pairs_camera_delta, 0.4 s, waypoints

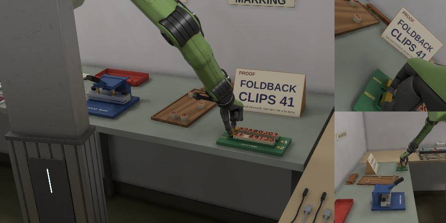R 225 61 1695, 14 92 37, 49 -39 78, 8, tips 15 31 124, 16 63 125, 7 45 62, -10 43 56. Base. Camera 813, -6 -91 -41

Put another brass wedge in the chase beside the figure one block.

position x=+0 y=+2 z=+1 rotation rx=-0.1 ry=+0.0 rz=+0.0 grip=-8 thumb thumb_x=+1 thumb_y=+11 thumb_z=-3 index index_x=+2 index_y=-11 index_z=-3 middle middle_x=+0 middle_y=+0 middle_z=+0 ring ring_x=+0 ring_y=-1 ring_z=+1 | base forward=+0 left=+0 turn_left=+0.0
